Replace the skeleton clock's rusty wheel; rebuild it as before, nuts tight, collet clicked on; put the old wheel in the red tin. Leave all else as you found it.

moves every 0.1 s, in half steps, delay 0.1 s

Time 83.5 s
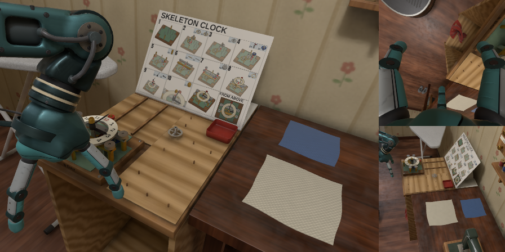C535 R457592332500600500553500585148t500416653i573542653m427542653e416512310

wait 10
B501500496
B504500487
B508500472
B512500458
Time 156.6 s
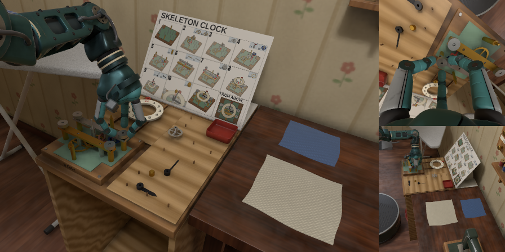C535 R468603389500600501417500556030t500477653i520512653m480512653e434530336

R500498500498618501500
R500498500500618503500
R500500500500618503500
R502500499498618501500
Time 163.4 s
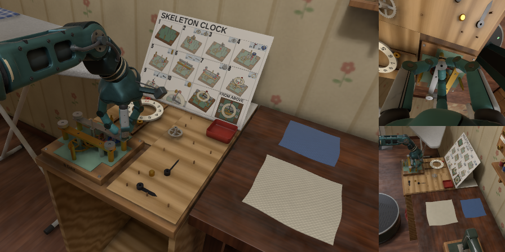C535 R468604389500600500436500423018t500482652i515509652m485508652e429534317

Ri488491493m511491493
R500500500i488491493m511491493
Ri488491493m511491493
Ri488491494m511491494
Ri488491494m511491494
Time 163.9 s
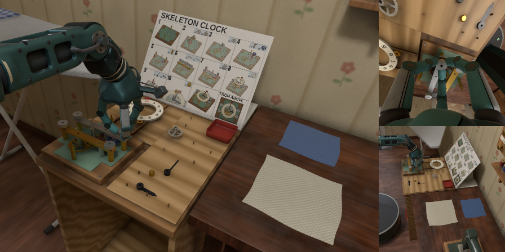C535 R468604389500600500436500423018t500482652i515509652m485508652e429535317

R500496500i489491494m510492494
R500490500t500510495i490491494m509492495
R500484500i491492494m509492495
R500484500t500509496i491492495m508492496
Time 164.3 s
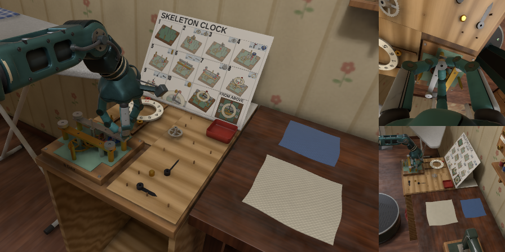C535 R468603389500600500436500423019t500482652i515509653m485509652e429535317

R500488500i491492495m508493496
R500494500i492492495m508493495
Ri492492495m508493495
Ri492492495m508493495
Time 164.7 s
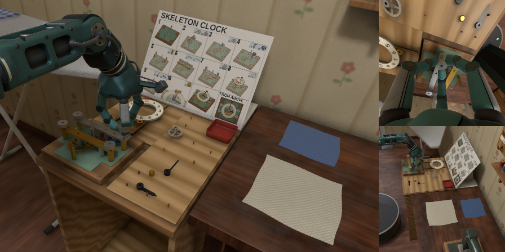C535 R468601389500600500436500423019t500482652i515509653m485509652e429535316

Ri492492496m507493496
Ri492492496m507493496
Ri492492496m507493496
Ri492492495m507493496
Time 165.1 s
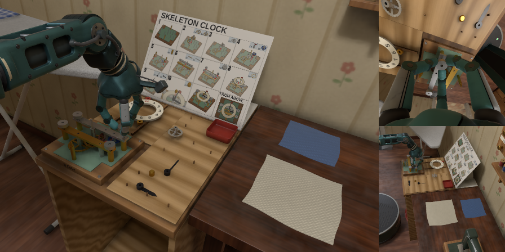C535 R468601389500600500436500423019t500482652i516509653m485509652e429535316

Ri492492495m507493496
Ri492492495m507493496
Ri492492495m507493496
R506498498i492492495m507493496
R516494499500502500500i492492495m507493496
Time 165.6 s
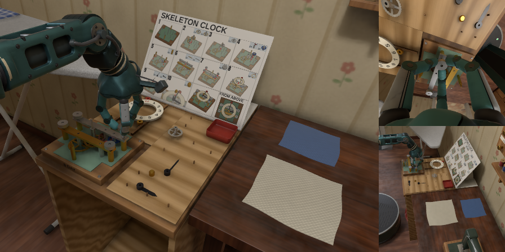C535 R468601389500600500436500423019t500482652i515509653m485509652e429535317

R535494498500506500500i492492495m507493496
R554496497500512500500i492492495m507493496
R569512494500518500500i492492496m507493496
R577534495500524500500i492492496m507493496
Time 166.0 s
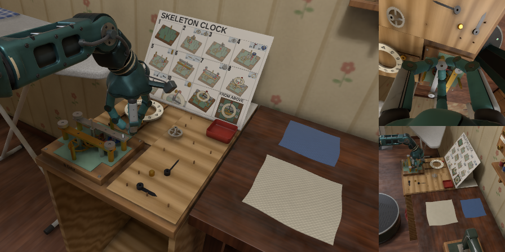C535 R476600389500600500432500427019t500482652i515509653m485509652e433534320

R574554495500526500500i493492496m507493496
R567562495499524498500i492492495m507493496
R548562496499520498500i492492495m507493496
R528556498499514498500i492492495m507493496
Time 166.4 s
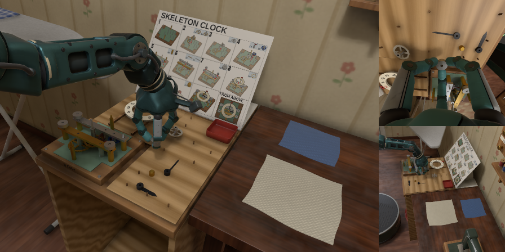C535 R490610388499600500421499438019t500482652i516509653m485509652e439532326

R510544500502508499500i492492495m507493496
R503530500502504499500i493492495m506493496
R500518500i493492495m506493496
Ri493492496m506493496
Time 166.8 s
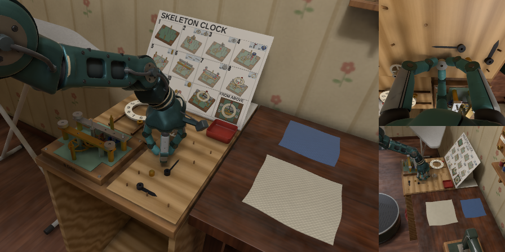C535 R493620388499600500417499444019t500482652i515509652m485509652e444529333

R497502500i493492496m507493496
Ri493492496m507493496
Ri492492496m507493496
Rt500504498i496496498m503496498
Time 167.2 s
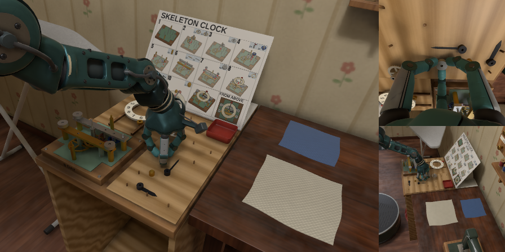C535 R493620387500600500417500444019t500482652i516509653m485509652e444529333

Rt500501500i499500500m501500500
Rt500499500i501500500m499501500
Rt500498500i502501500m499501500
Rm498501500
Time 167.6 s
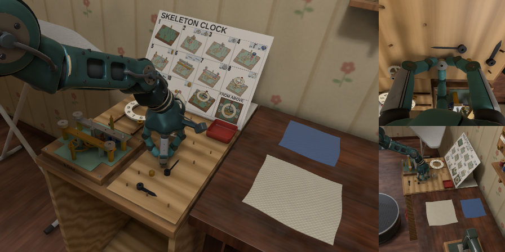C535 R493620388500600500417500444022t500480653i517510653m484509652e444529333

Rt500497500i502501500m498501500
Ri503502500m497502500
hold
hold
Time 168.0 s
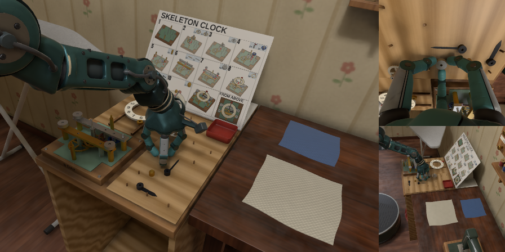C535 R493620388500600500417500444028t500477653i519511653m481511652e444529332

Rt500499500
R500492500
R500480500
R496462501500504500500m499500500
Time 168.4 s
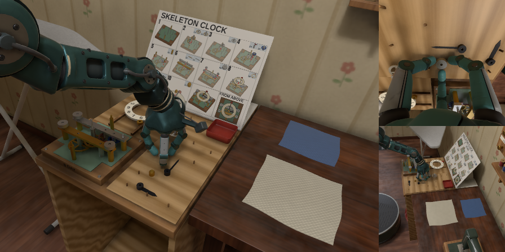C535 R493619388500600500417500444030t500476653i520512653m480511652e444529332

R488444504500510500500
R471432511500518500500
R451426517500528500500
R431434524498538501500
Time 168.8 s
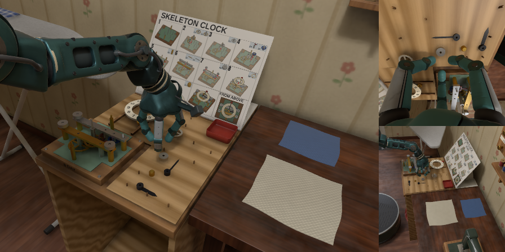C535 R488605389500600501411500455031t500476653i520512653m480512652e437532327

R415450528498544501500
R406464533498550501500
R404472533498552501500
R403474536498554501500
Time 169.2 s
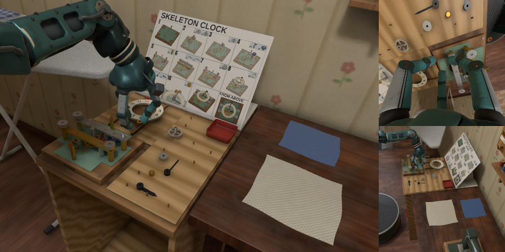C535 R469597395500600500401500487031t500476653i520512653m480512652e432532330

R399478534498554501500
R400480535498550501500
R399484534498546501500
R405486532498540501500
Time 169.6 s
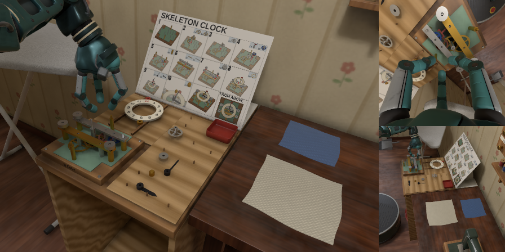C535 R449593402500600500402500522031t500476653i520512653m480512652e427528340

R417488528498532501500
R439496521498524501500
R466512511498514501500
R486518505500508503500
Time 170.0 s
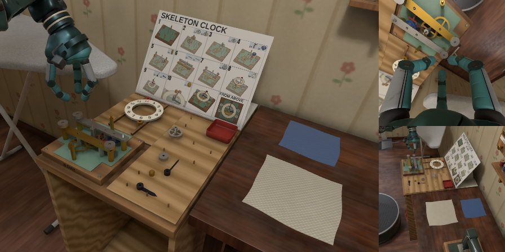C535 R436591406501600500408501539031t500476653i520512653m480512652e423525347

hold
hold
hold
hold
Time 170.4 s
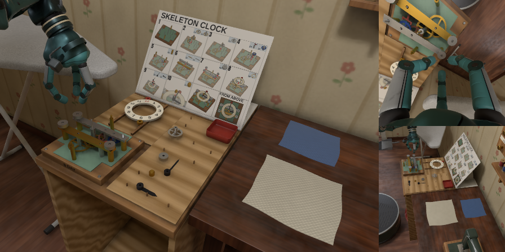C535 R436593407499600500409500541031t500476653i520512653m480512652e423524349

R500506500
R500518500e500518500
R500530500e499532498
R502532499e499538498
R500520500e500524500
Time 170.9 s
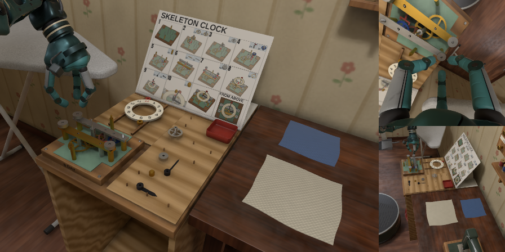C535 R435597407499600500409500541031t500476653i520512653m480512652e423527349

hold
hold
hold
hold
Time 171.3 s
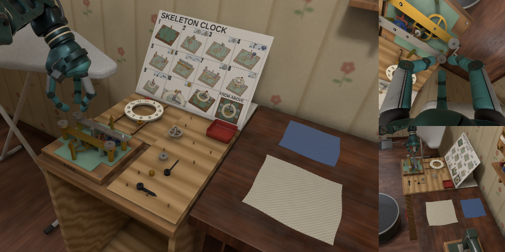C535 R435599407499600500409500541031t500476653i520512653m480512652e423530349

hold
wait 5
R500506500499510498500
R501514502499520498500
R501518502499530498500
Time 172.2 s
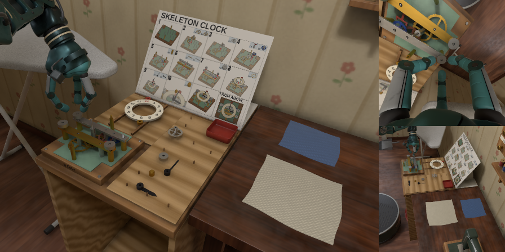C535 R436600406500600500410500543031t500476653i520512653m480512652e423530350

R501518502500540500500
R501512502500568500500
R501504502500598500500
R501498502500614500500
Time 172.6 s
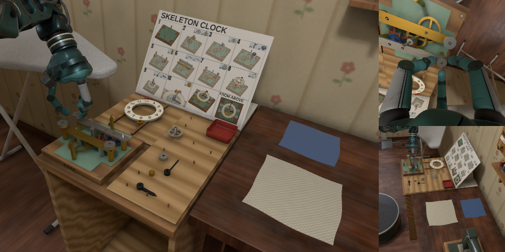C535 R436604407500600500427500569031t500476653i520512653m480512652e424525356

R502498499500616500500
R502498499500616500500
R502500499500612500500
R502506499500586500500
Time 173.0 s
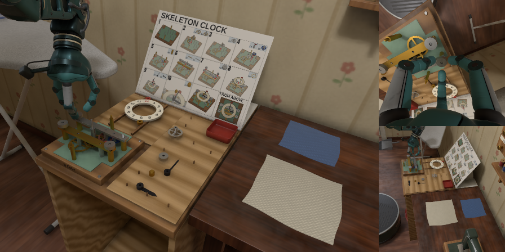C535 R436603407501600500510500599031t500476653i520512653m480512652e432518365

R502512499503558500500
R500512500506534501500
R500512500506522501500
R500508500503512500500
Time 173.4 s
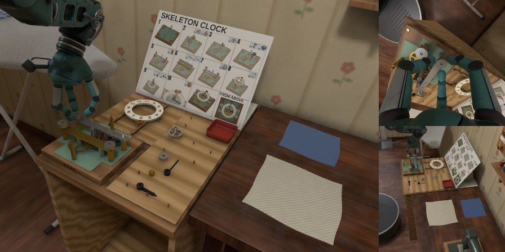C535 R436605407501600501547498588031t500476653i520512653m480512652e434521362

R500502500
hold
hold
R500500500500498500500t500503500i497498500m502499500
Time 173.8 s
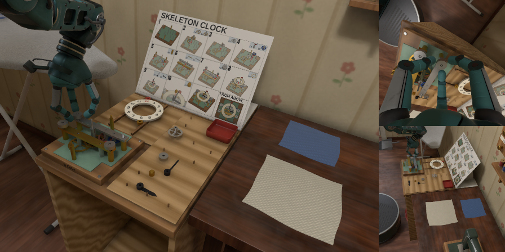C535 R436606407500600502551498586031t500476653i520512653m480512652e434521361

Rt500505500i495497500m504498500
R500500500502498499500t500505500
R500500500502496499500t500505500i494497499m504497500
R500500500500490500500t500500499i494497500m504497500
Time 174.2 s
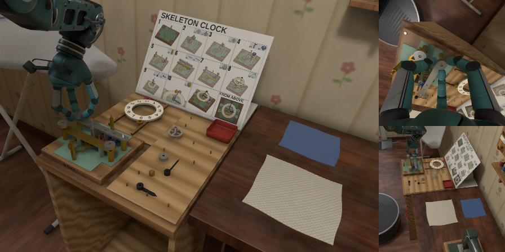C535 R436606407501600503549497587023t500480653i517510653m483510653e434521361

R501500502500478500500i499499499m505497500
R501502502499446498500t500506497i493496496m506497497
R500502500499412498500t500515494i485491490m514492491
R499500498499394498500t500520491i477487485m520488486
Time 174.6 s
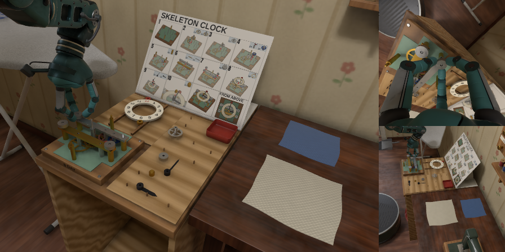C535 R436606407500600503515497599019t500481652i515509653m485509652e431519364

R499498498499390496500t500521490i475485484m522487485
R498498501499390496500
R498498501499390496500
R500498500500388497500i475485484
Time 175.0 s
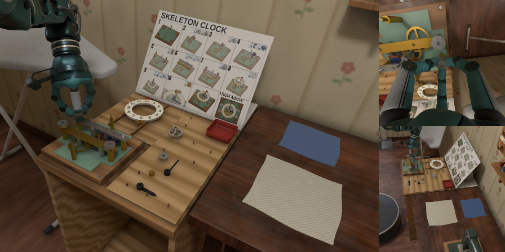C535 R436606407500600502442498581018t500482652i515509652m486508652e425524359

R499498498502388496500i475485484
R499498498501390494500
R499498498501392494500
R500500500500390497500
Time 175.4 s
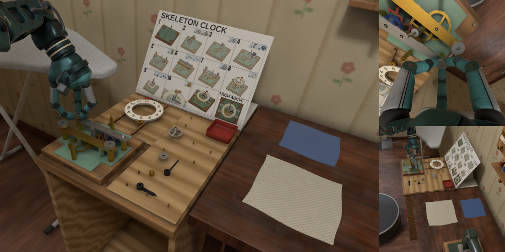C535 R436606407500600502403500526018t500483652i515509652m486508652e422531348

R500500500500390497500
R502498499501390497500
R502498499501390497500
R502500499501392497500
